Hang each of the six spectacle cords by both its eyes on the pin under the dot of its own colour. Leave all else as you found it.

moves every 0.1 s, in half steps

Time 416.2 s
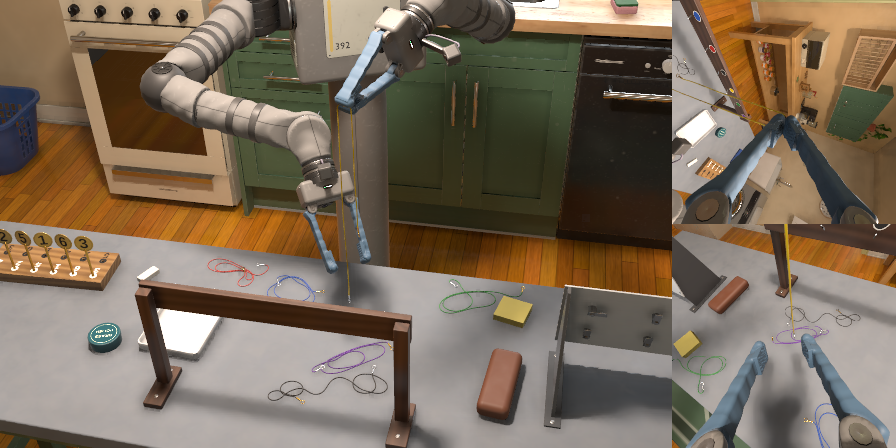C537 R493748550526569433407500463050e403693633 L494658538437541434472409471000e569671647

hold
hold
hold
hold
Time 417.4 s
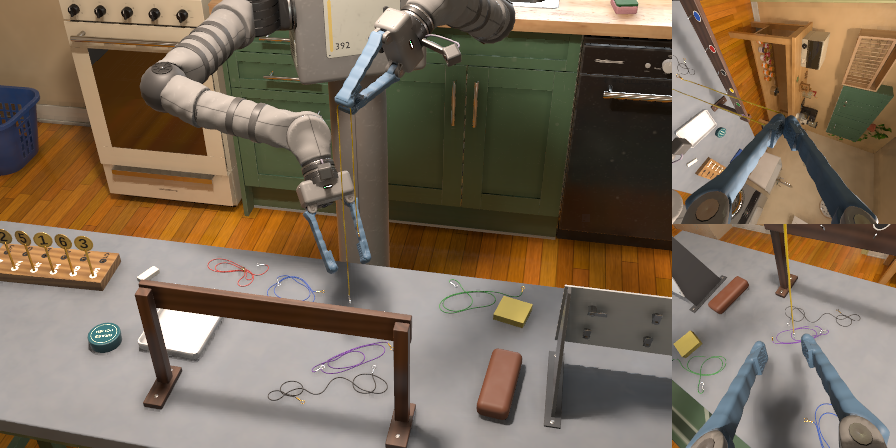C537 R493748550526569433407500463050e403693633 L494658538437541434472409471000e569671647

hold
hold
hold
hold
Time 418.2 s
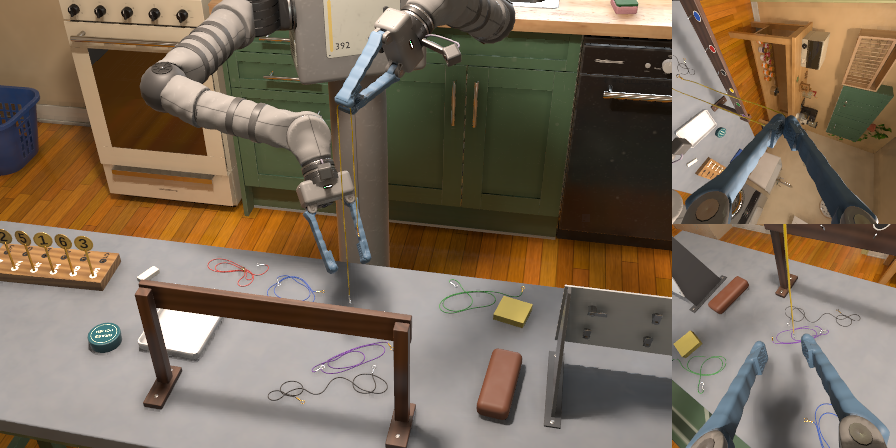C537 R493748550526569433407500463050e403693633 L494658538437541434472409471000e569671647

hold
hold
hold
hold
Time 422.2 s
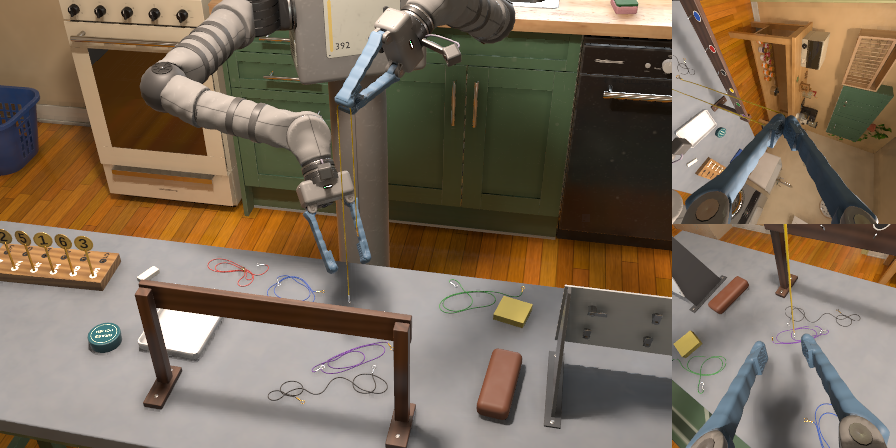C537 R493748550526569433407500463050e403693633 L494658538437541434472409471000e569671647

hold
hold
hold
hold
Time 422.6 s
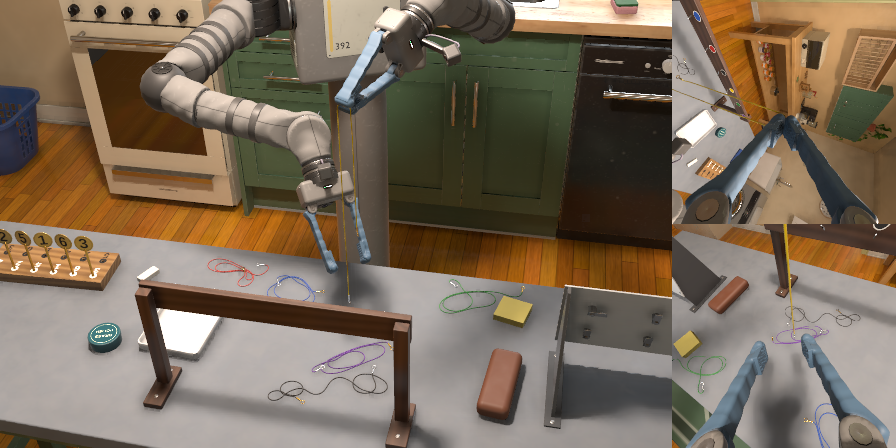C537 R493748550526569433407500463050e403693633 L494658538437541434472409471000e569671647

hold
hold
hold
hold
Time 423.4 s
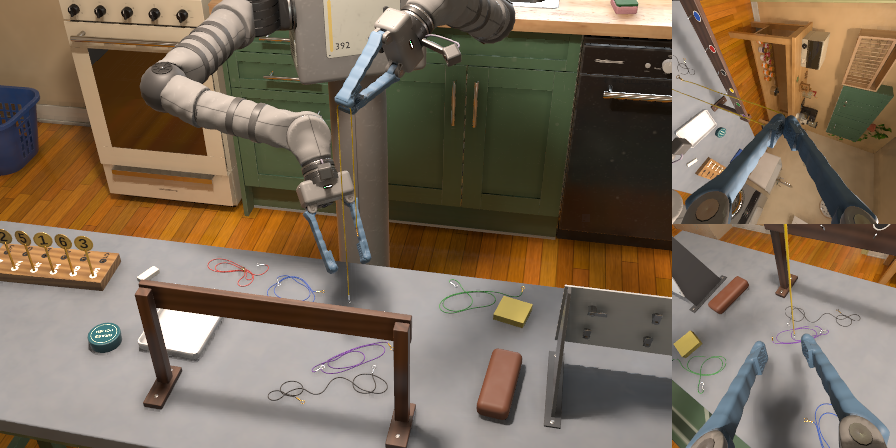C537 R493748550526569433407500463050e403693633 L494658538437541434472409471000e569671647

hold
hold
hold
hold
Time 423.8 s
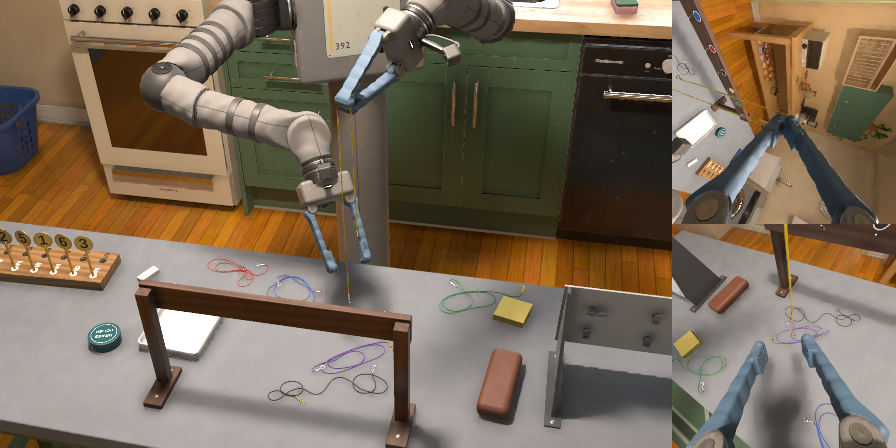C537 R493748550526569433407500463050e403693633 L494658538437541434472409471000e569671647

hold
hold
hold
hold
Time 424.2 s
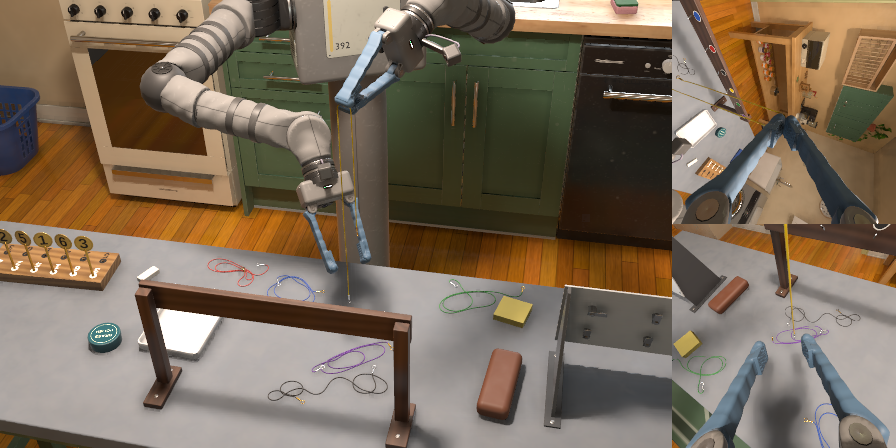C537 R493748550526569433407500463050e403693633 L494658538437541434472409471000e569671647

hold
hold
hold
hold
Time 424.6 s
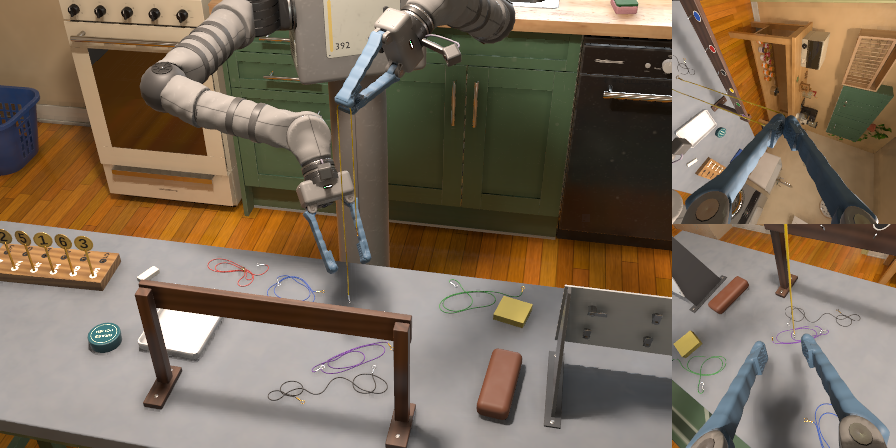C537 R493748550526569433407500463050e403693633 L494658538437541434472409471000e569671647

hold
hold
hold
hold
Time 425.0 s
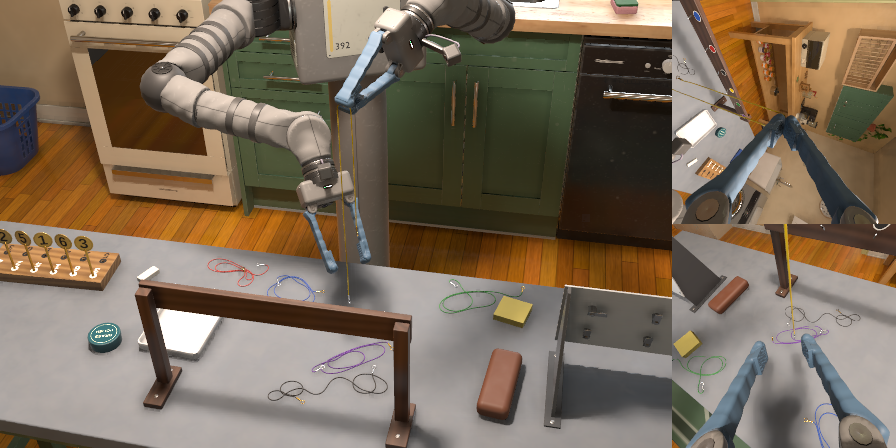C537 R493748550526569433407500463050e403693633 L494658538437541434472409471000e569671647

hold
hold
hold
hold
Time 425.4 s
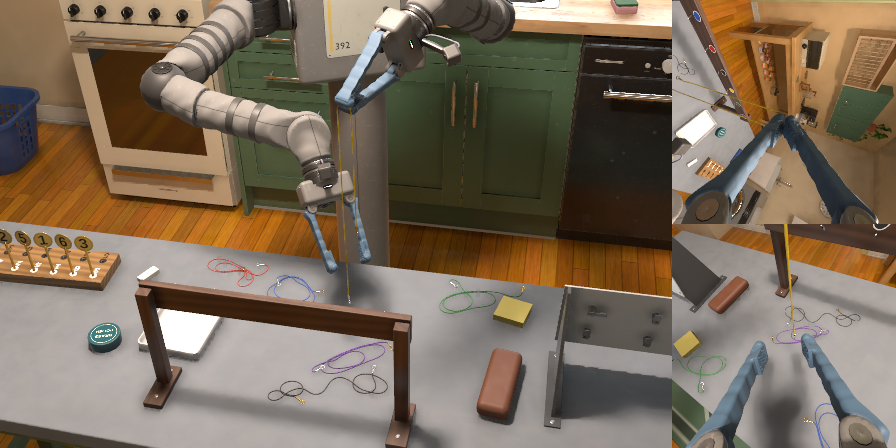C537 R493748550526569433407500463050e403693633 L494658538437541434472409471000e569671647

hold
hold
hold
hold
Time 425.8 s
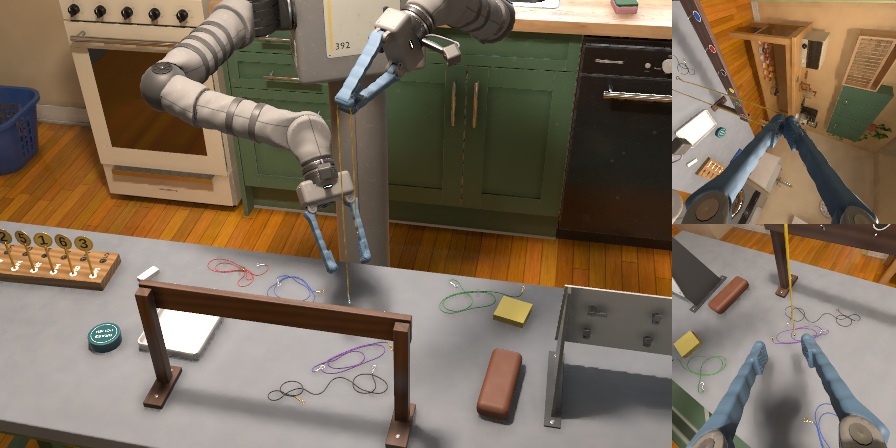C537 R493748550526569433407500463050e403693633 L494658538437541434472409471000e569671647

hold
R499504493500490500480
R496510488500480500500
R494518478500462500500
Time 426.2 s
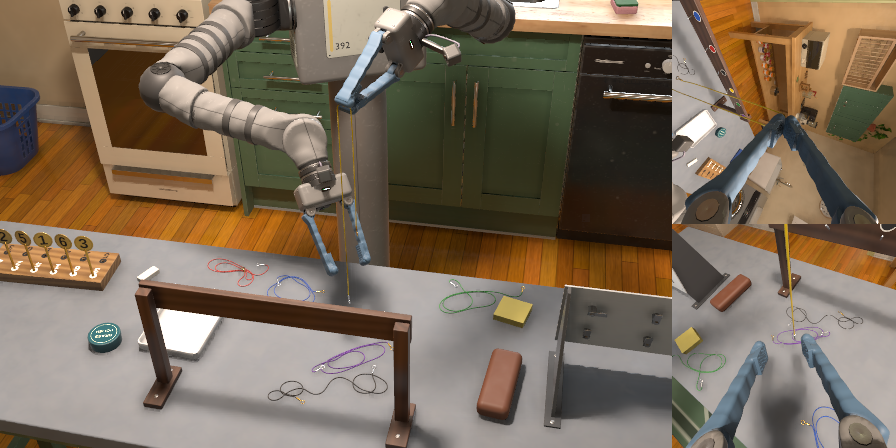C537 R493749549530570435410500457050e402694634 L494658538437541434472409471000e569671647

R492524471500448500500
R494526467501440498500
R497526464499438497500
R502524464499438497500e519542495
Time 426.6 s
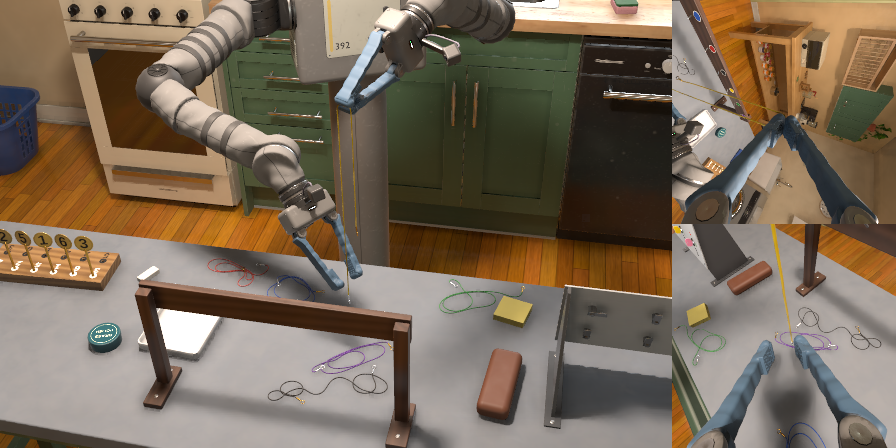C537 R492753545547571447425500434030e400695635 L494658538437541434472409471000e569671647

R507524462498434499500e545562486
R513522469498438499500e559562483
R515520480497450497500e560548481
R513514490497466497500
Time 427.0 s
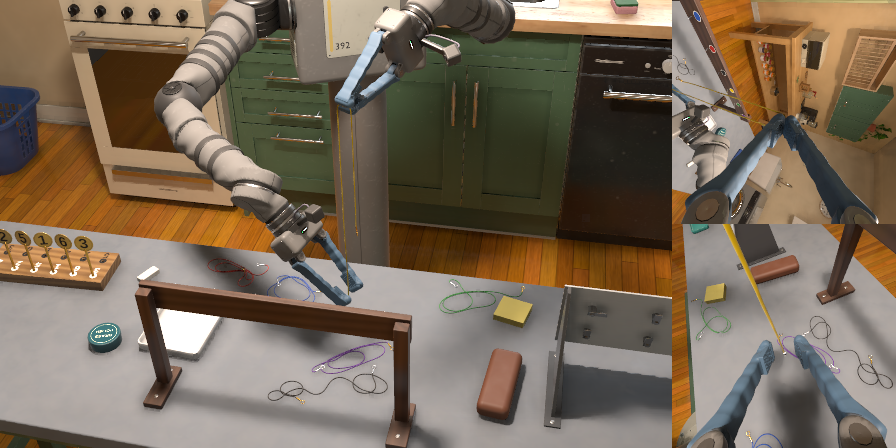C537 R493757539563570467453500412030e408704632 L494658538437541434472409471000e569671647

hold
hold
hold
hold
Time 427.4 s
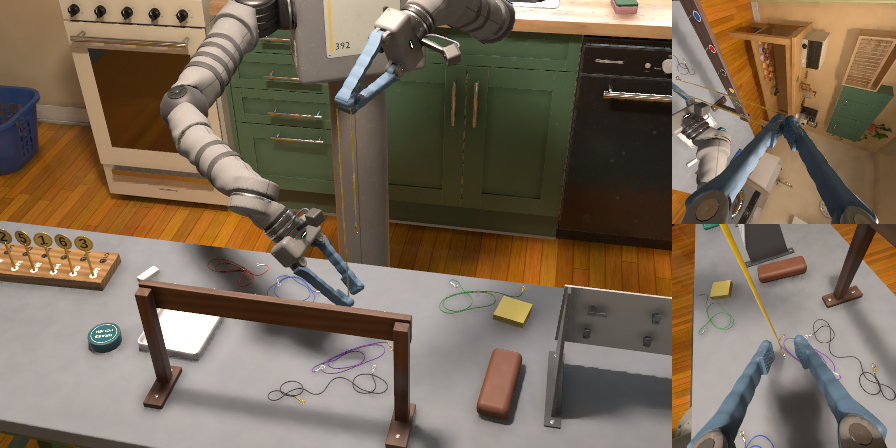C537 R494758539565569470458500409030e411706631 L494658538437541434472409471000e569671647

hold
hold
R501500498500508500500
R499500497500518500500
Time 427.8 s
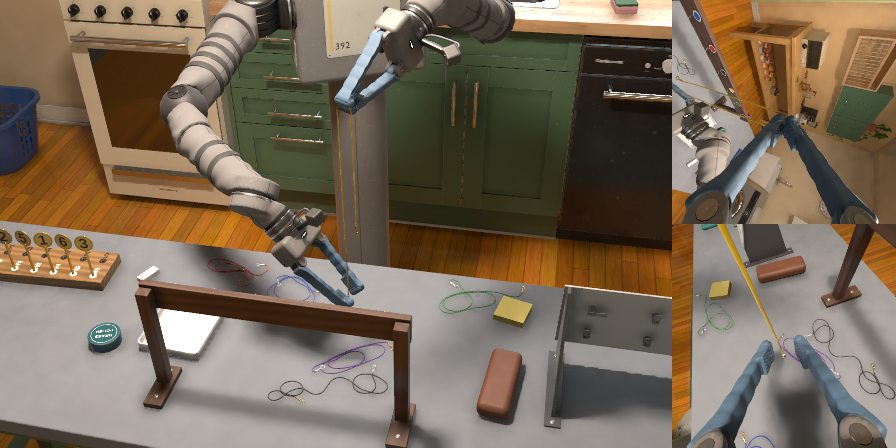C537 R494758539565569468456500410030e411706631 L494658538437541434472409471000e569671647

R499500497500536500500
R497500497502552501500
R497500497500562500500
R498500499500566500500
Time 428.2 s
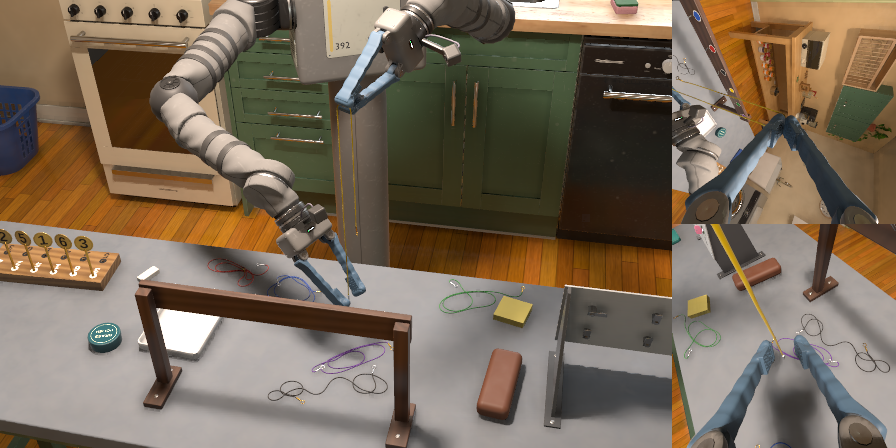C537 R494758538553570452433499426030e406701632 L494658538437541434472409471000e569671647

R498500499500570500500e502486496
R498498499499574497500
R498498495498576499500
R496496494496580498500
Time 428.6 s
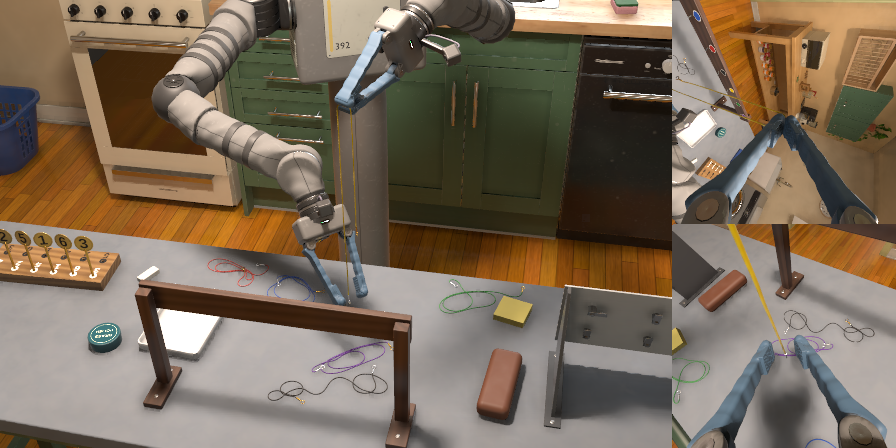C537 R493758538530570435409500458030e408700631 L494658538437541434472409471000e569671647

R494496493498580499500
R493496495498580499500
R493496497498580499500
R494498500499580502500e610506474
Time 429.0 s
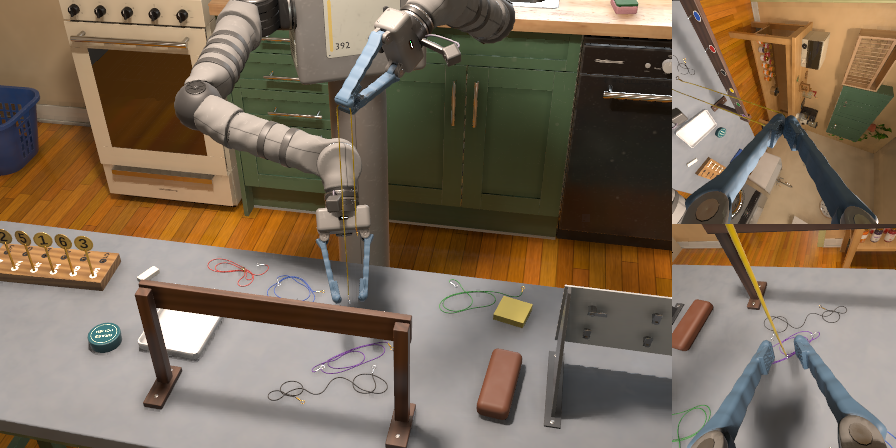C537 R492758537500570428400501500030e419702628 L494658538437541434472409471000e568671647

R496500500499580502500e622504477
R495500502499580502500e632502483
R495500502499580502500
R494500504501576503500
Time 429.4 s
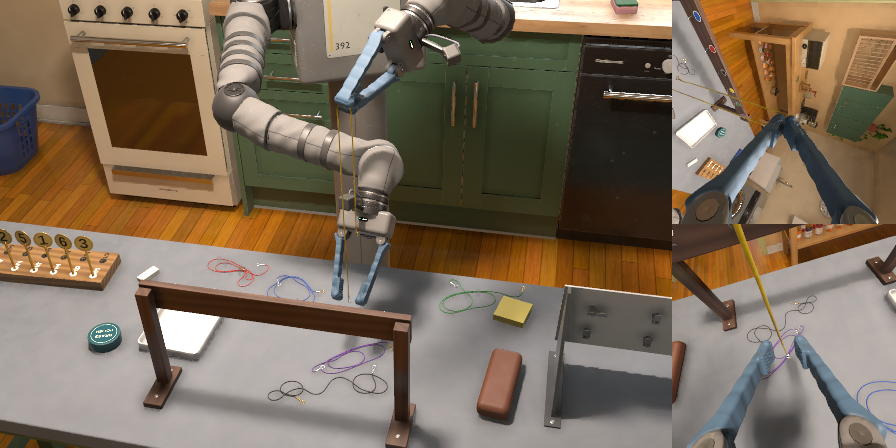C537 R492758537473569433408501538030e439703625 L494658538437541434472409471000e568671647

R496502505501564503500
R497502507502550501500
R498502506500532500500
hold
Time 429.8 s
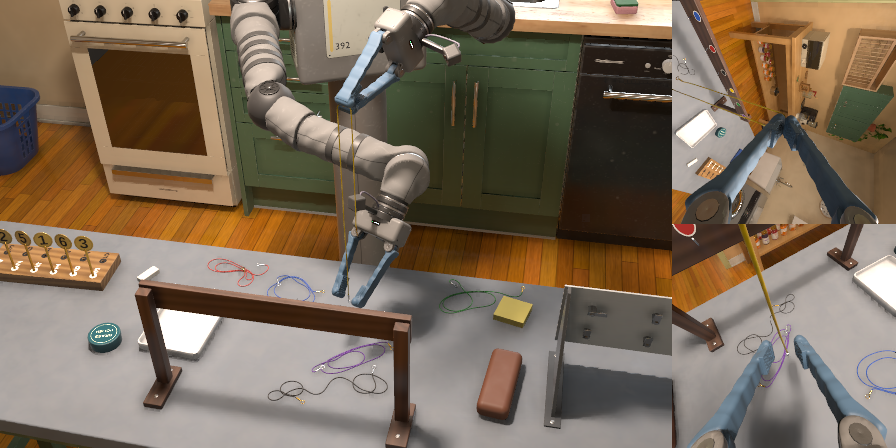C537 R491758538453569446424500565030e457703626 L494658538437541434472409471000e568671647

hold
hold
hold
R499500502502500501486
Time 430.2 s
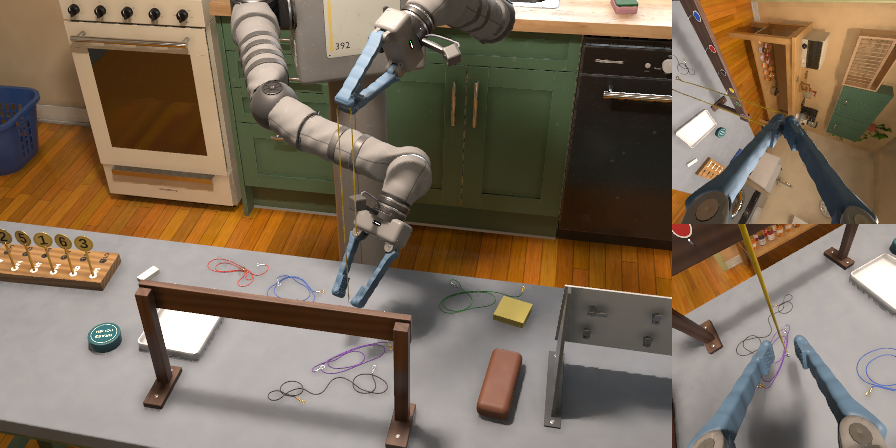C537 R491758538452569446425500567030e458703626 L494658538437541434472409471000e569671647

R497500501
R497498503
hold
hold
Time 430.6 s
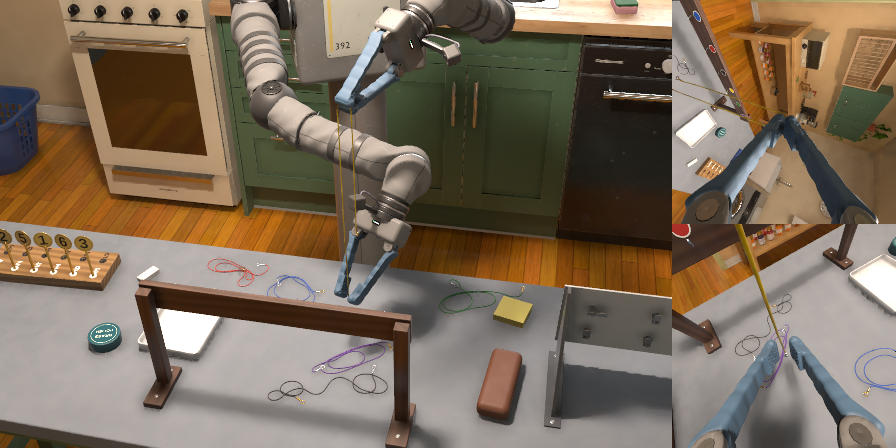C537 R491758538452570447425499566016e458703626 L494658538437541434472409471000e569671647

hold
hold
R498500499500500500484
hold
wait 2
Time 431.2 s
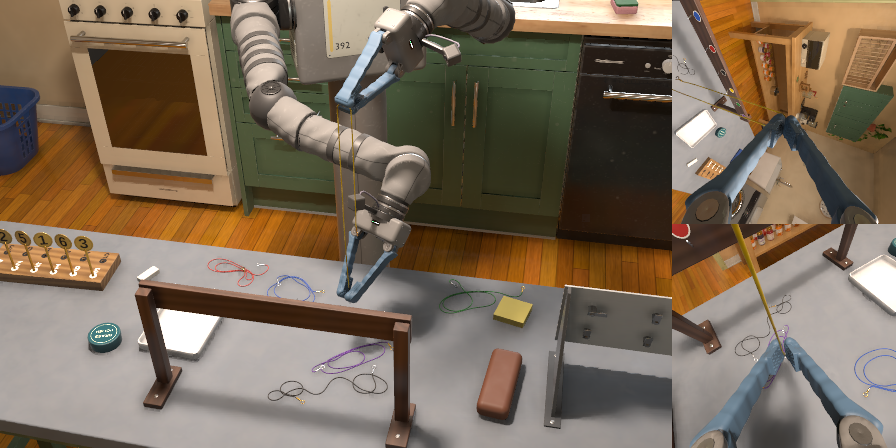C537 R490758538452570447425500567002e458703626 L494658538437541434472409471000e569671647

hold
hold
hold
hold
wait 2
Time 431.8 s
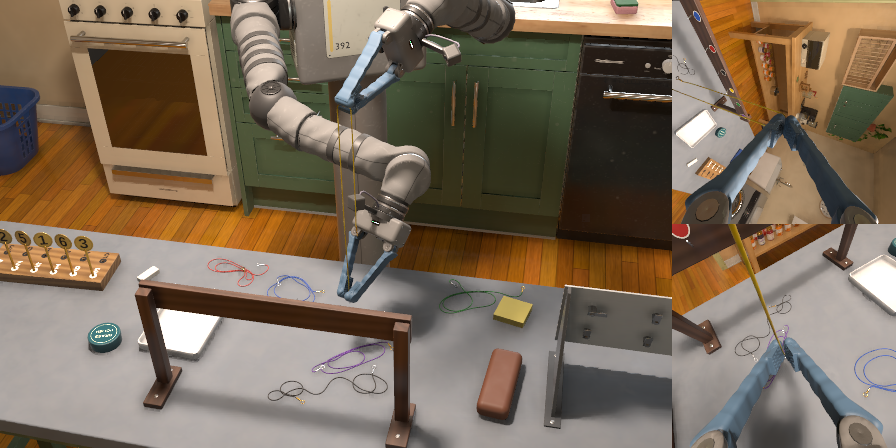C537 R490758538452570447425499567001e458703626 L494658538437541434472409471000e569671647

R492496503503490508500 L500504500508496507500
R482492508507478520500 L500508500519490517500
R462484513516460539500 L500514500535478530500
R447476519525446556500e428484492 L500520500550470542500
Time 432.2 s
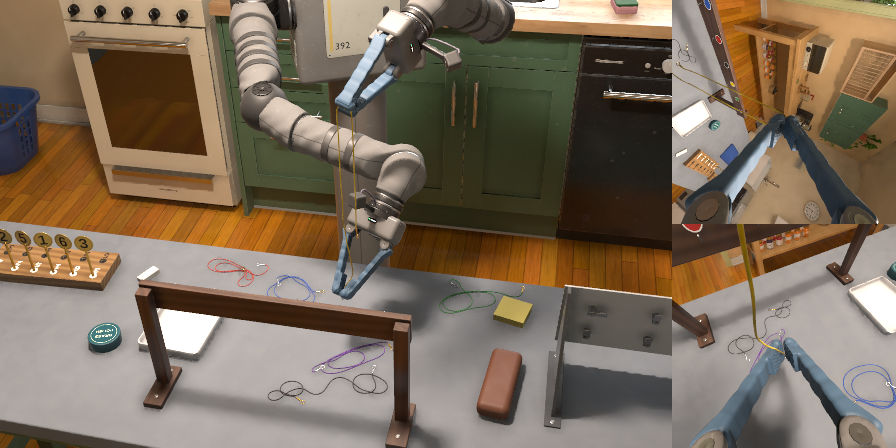C537 R488757539451567444419490558001e453703625 L494659538437542434480410462000e568671647

R434470523532436569500 L500526500559462550500
R427466524536430580500 L502530501566458555500
R426466522540430586500 L499532502570454557500e497492501
R429464516541432590500 L499536502572452557500
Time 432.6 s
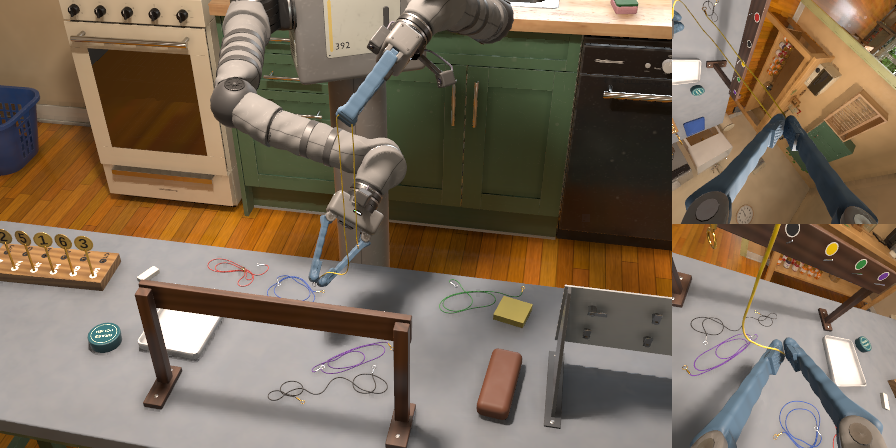C537 R477751543449557436417448520001e439700624 L494663538439546436517428432000e568671647

R433460505542436593500 L499542502570450557500
R438458498541438595500e447458502 L502550501570448557500
R441454491541442595500 L499556502570448557500
R442454489542444597500 L499560502570446557500
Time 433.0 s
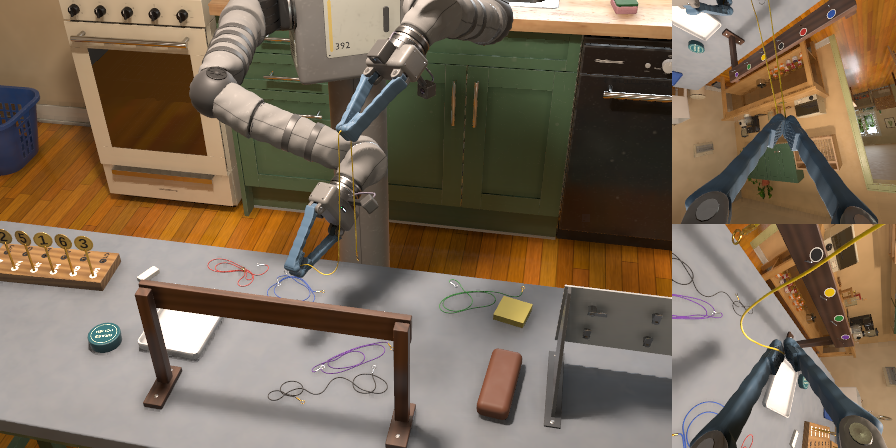C537 R467745543446544428455413479001e429693625 L494671538441552438556470423000e567671646

R443456485541450599500 L499560502568444556500
R446458478541452601500e472456506 L499560502566444555500
R454466459540456603500e490460503 L499560502566442555500
R464474440540460603500e510464497 L499560502566442555500
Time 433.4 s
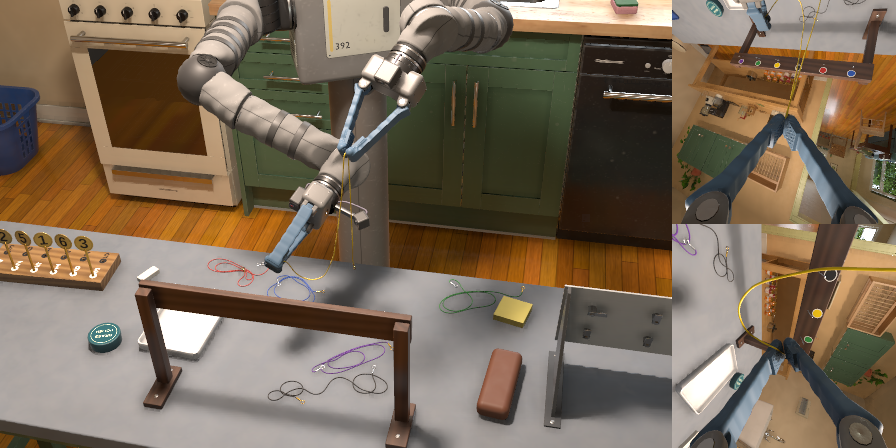C537 R458738540446531422516413454001e424686626 L494680538444556440580518442000e568675646

R473482418538466598500 L499562502567440553500
R482488408533472587500 L499560502565438553500
R486492412525480564500e539508494 L499560502563438552500
R490496425516486541500e528520496 L499560502563436552500
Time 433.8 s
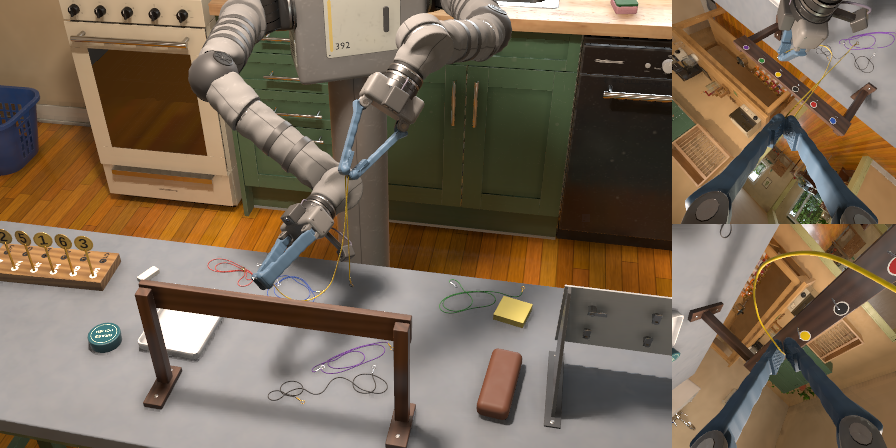C537 R454736526446519418562443446001e430685624 L494690539446561442581557485000e567677646

R492498445509492521500e514522497 L499560502562438549500
R493502465e509516499 L499556502557440545500
R495502481 L500544500546450536500
L500532500532462526500
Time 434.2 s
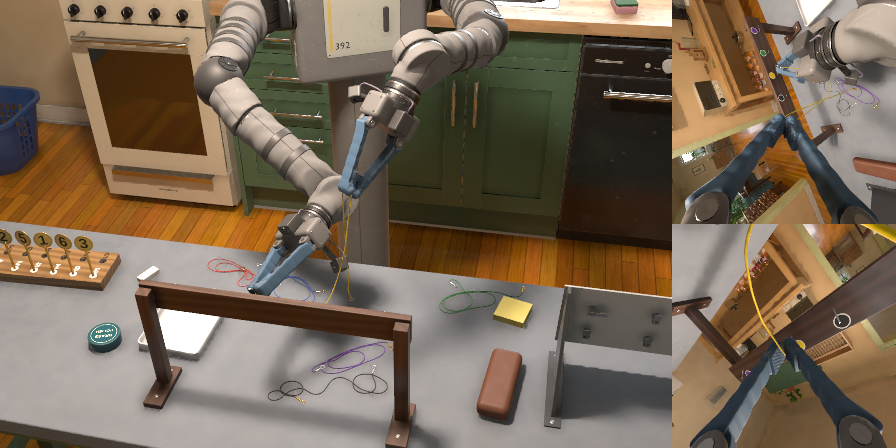C537 R452735518447518417568451446001e432687624 L494700539449566445558574534000e566679645

L498520499519478517500
L497510501
hold
hold
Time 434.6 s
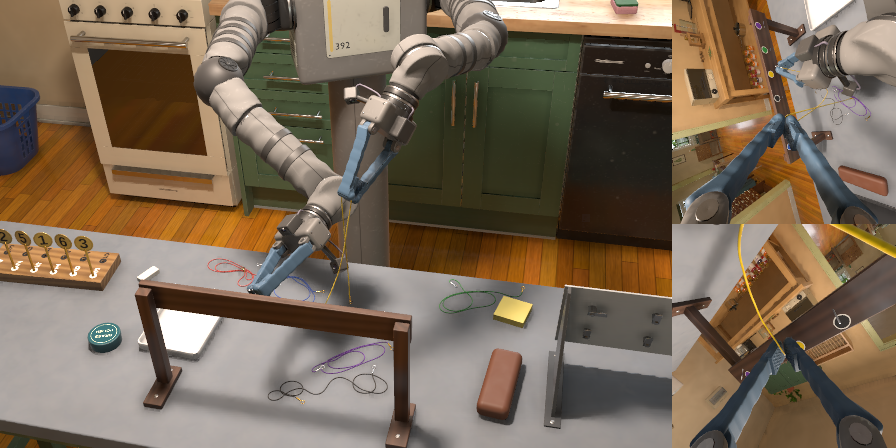C537 R452735518447518417568451446001e432687624 L493702539449567446552574542000e565680645

hold
hold
R503500499
R507498499
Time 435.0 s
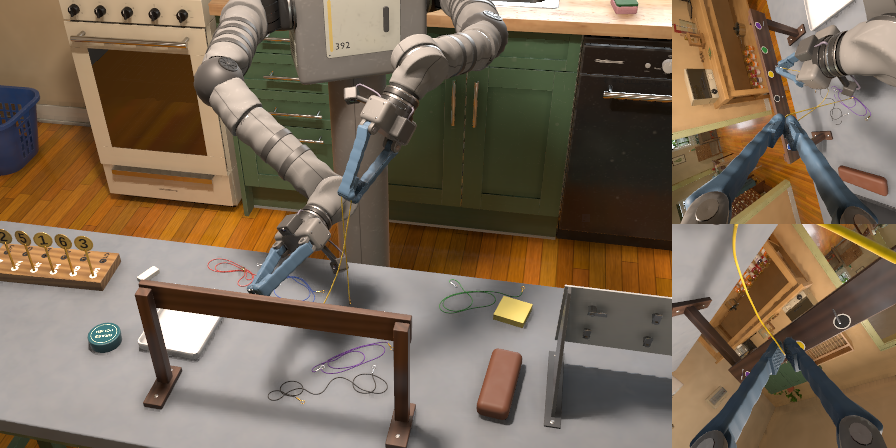C537 R452735518447518417568451446001e432687624 L493702539449567446552574542000e565680645

R510498496
R513498495
R514498493
R511498494
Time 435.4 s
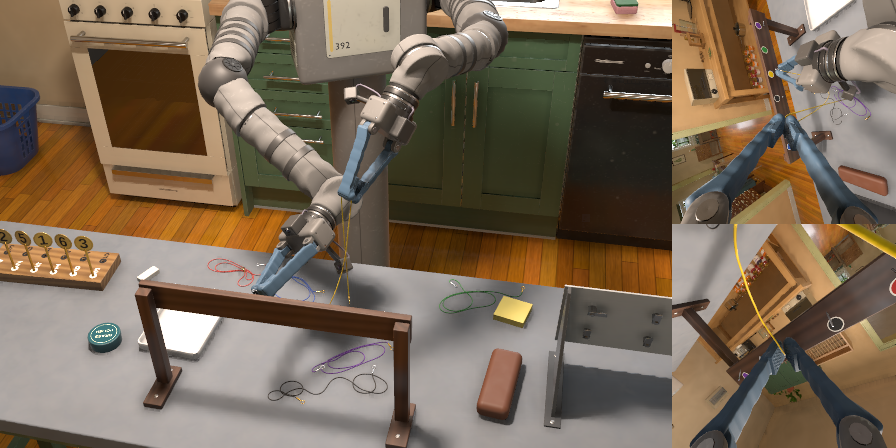C537 R455735517447518417568451446001e434688624 L494702539449567446552574542000e565680645

R507500492
R503504493
R501506492
R501506492
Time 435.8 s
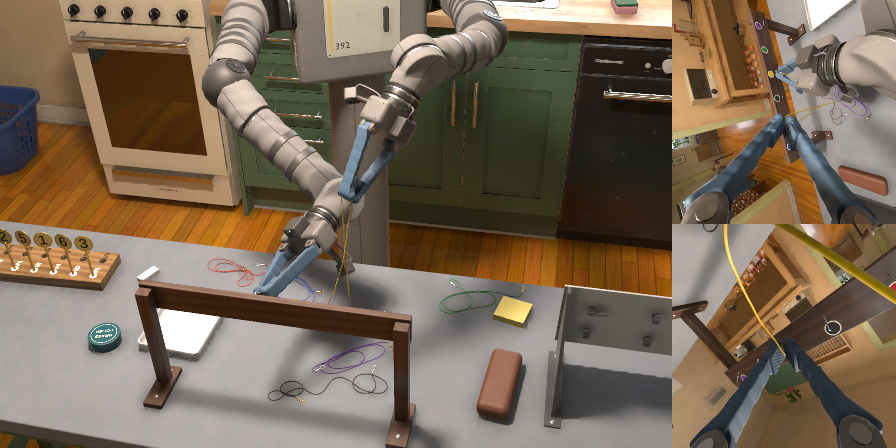C537 R455736516447518417568451446001e436689624 L494702539449567446552574542000e565680645

R499506491
R497506490
R496508490
R496508488
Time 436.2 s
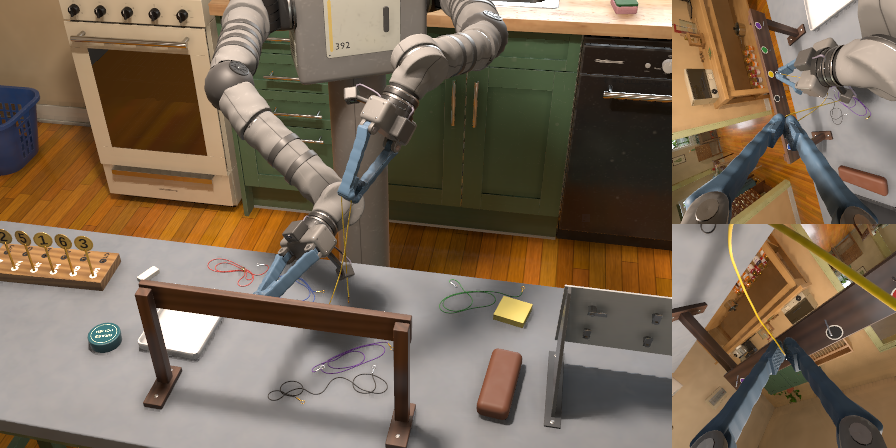C537 R455737514447518417568451446001e437690624 L493702539449567446552574542000e565680645

R496508490
R499506491
hold
hold
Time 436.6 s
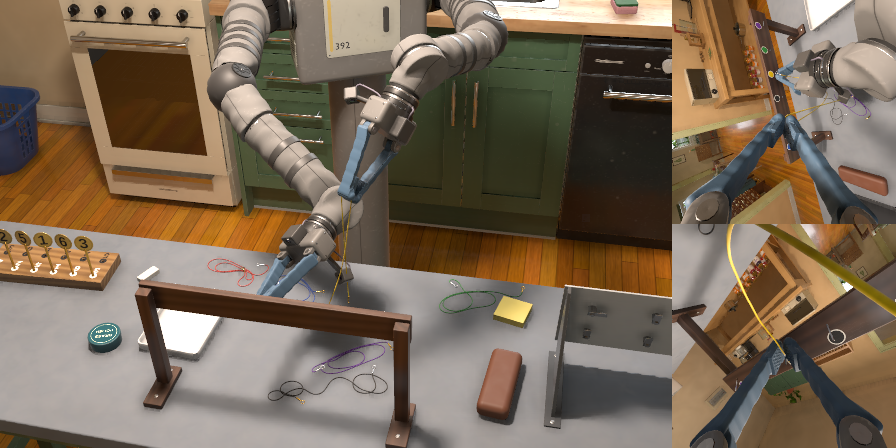C537 R455738513447518417568451446001e438691624 L493702539449567446552574542000e565680645

R500502500
hold
hold
hold
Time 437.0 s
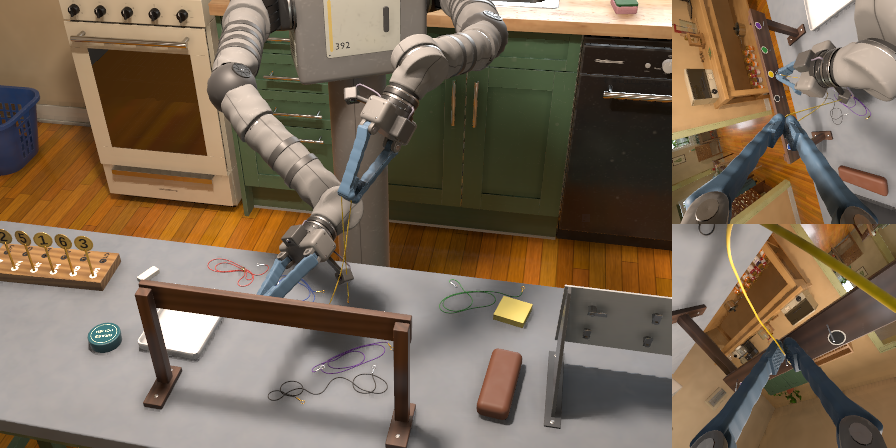C537 R455738513447518417568451446001e438691624 L493702539449567446552574542000e565680645

hold
hold
R500500500499500502510
R500500500499500502507
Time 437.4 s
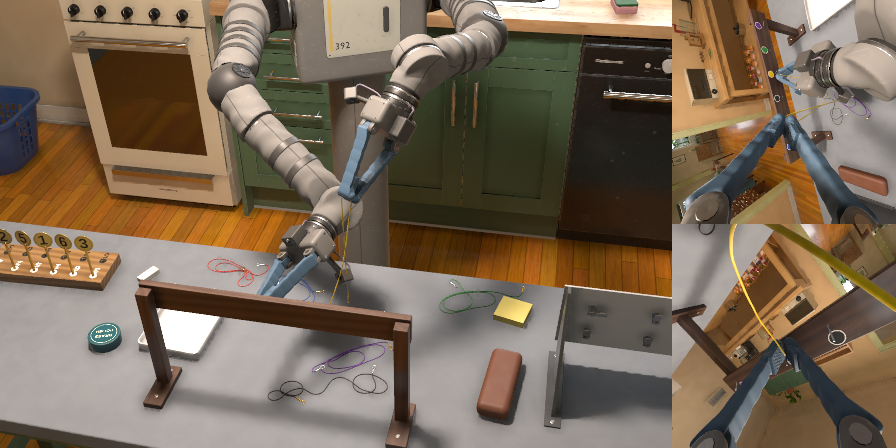C537 R454738513447517417569451446001e438691624 L493702539449567446552574542000e565680645

hold
hold
hold
hold
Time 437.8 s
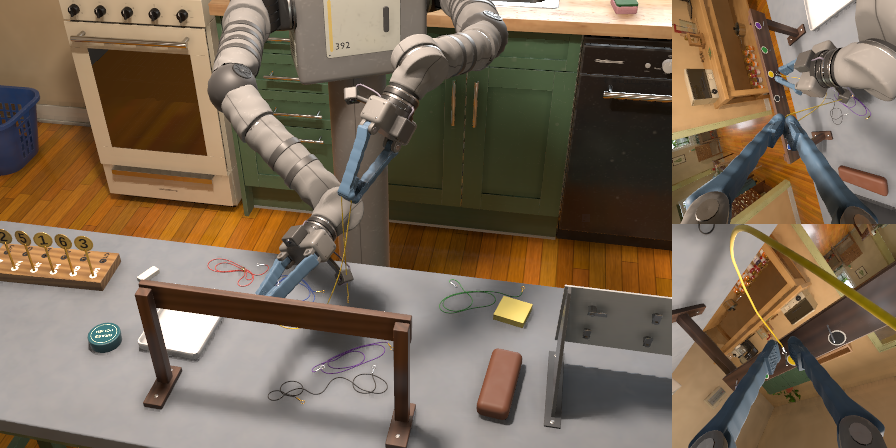C537 R454738513447517417569451446013e438691624 L493702539449567446552574542000e565680645

R502500501
R505502504
R510504513
R514506523
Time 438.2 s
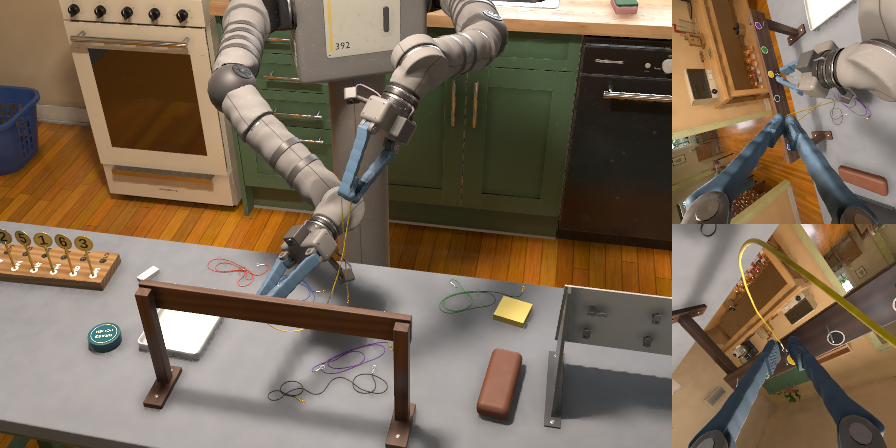C537 R455738514447517417569451446013e439691624 L494702539449567446552574542000e565680645

R513500538
R507488551
R501476565500500496500e448468505
R497468576497498490500e434460508
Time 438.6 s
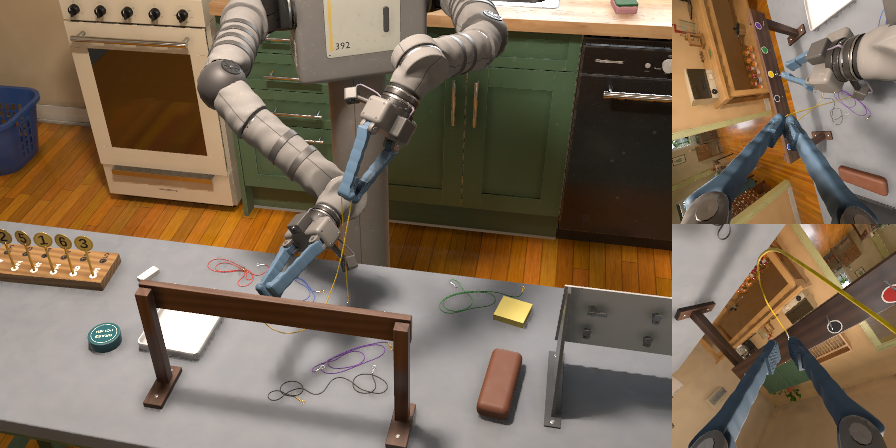C537 R457737521448517417569451447013e434689624 L494702539449567446552574542000e565680645

R502466581492498473500
R510476582486496451500
R521486580479496424500
R533498578477498404500e410502526
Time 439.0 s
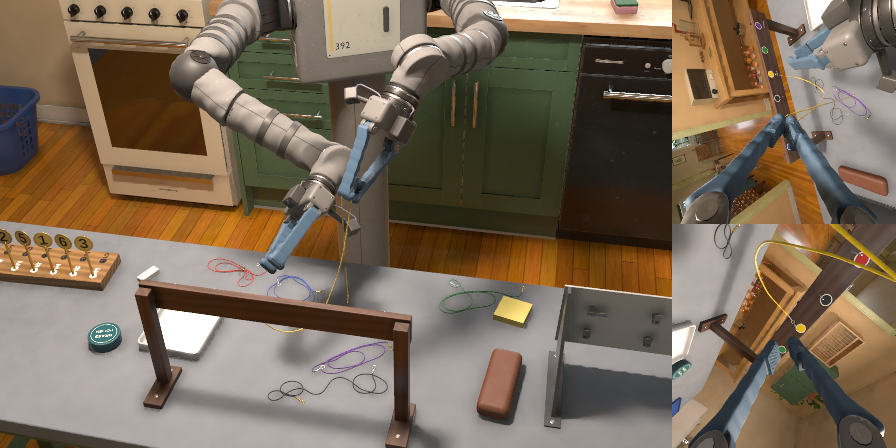C537 R459733536457525413552429453013e420685626 L494702539449566446552574542000e565680645

R540504577478500390500e415510528
R545508575483504383500e419516529
R550514568490508381500e428524529
R555518555497512382500e442528526
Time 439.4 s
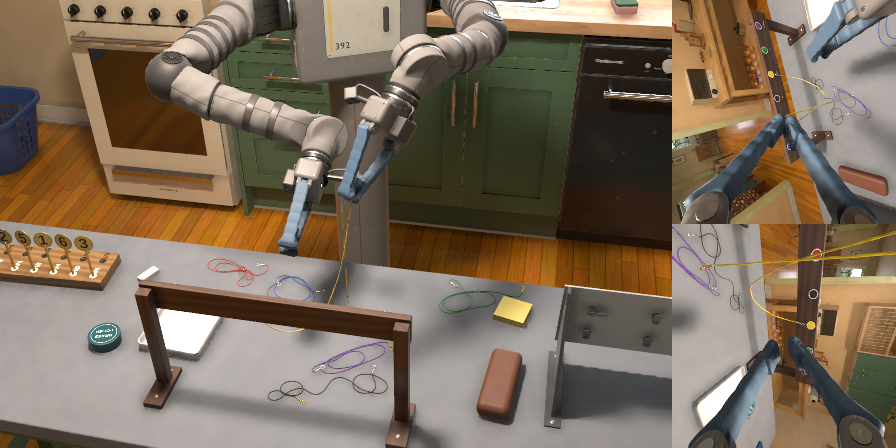C537 R466734548475539411497408461013e407687631 L493702539449566446552574542000e565680645

R564526539504516380500e459532520
R571532521510522381500e475536514
R577540508517526384500e491538507
R582542501525530387500e502540501
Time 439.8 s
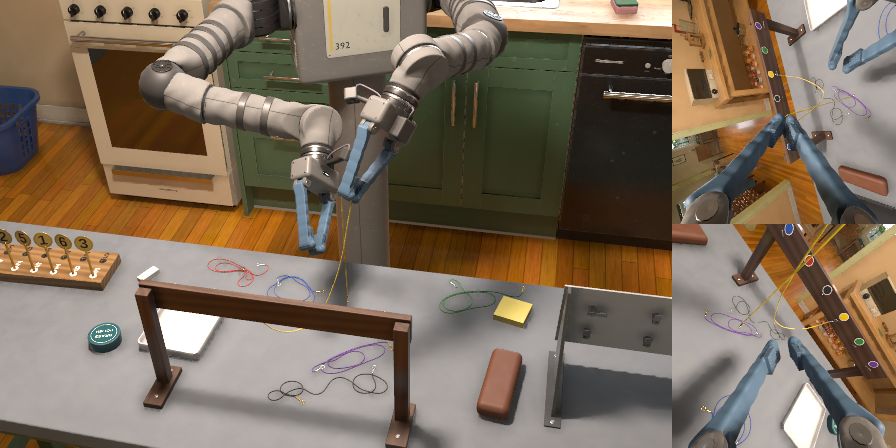C537 R478740551496554416437433461013e402692633 L494702539449567446552574542000e565680645

R581542498530534391532e512538498
R581542498535538398500
R570536498536536413500
R556530499529530434500
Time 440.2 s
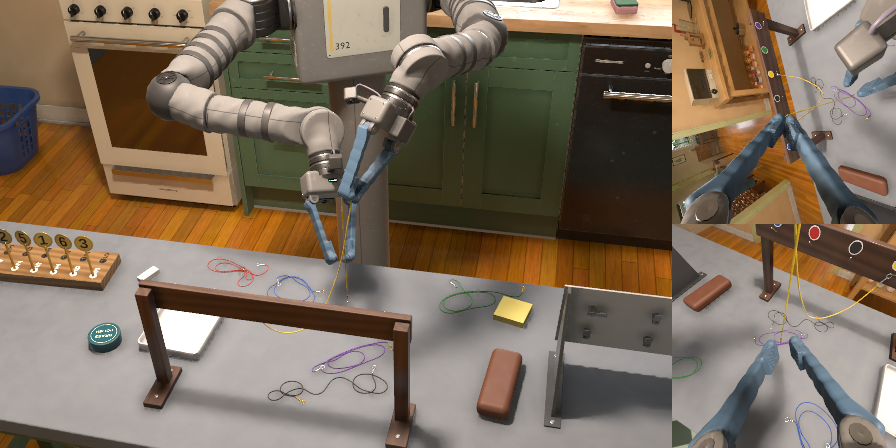C537 R489746551511565425408479468017e405698633 L493702539449567446552574542000e565680645

R537518500520522456500
R522510500
hold
hold
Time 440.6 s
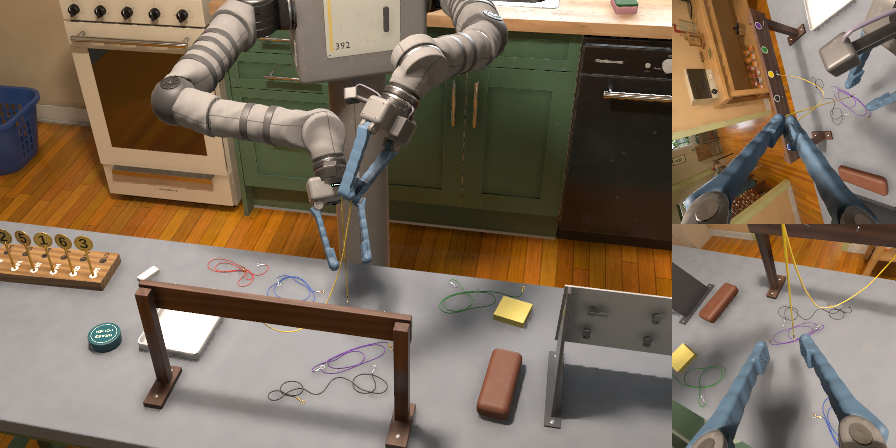C537 R493748551517569430403500477045e407701632 L493702539449567446552574542000e565680645

hold
hold
hold
R495504496500490500485
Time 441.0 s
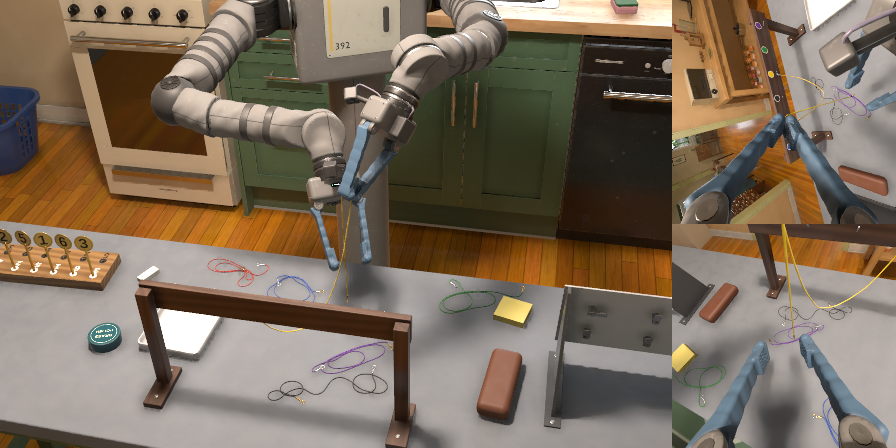C537 R494748551517569430403500476045e407701632 L493702539449567446552574542000e565680645

R492508493500478500500
R487516484502460501500
R487520479502442501500 L500500500
R488522476501432498500e457488521
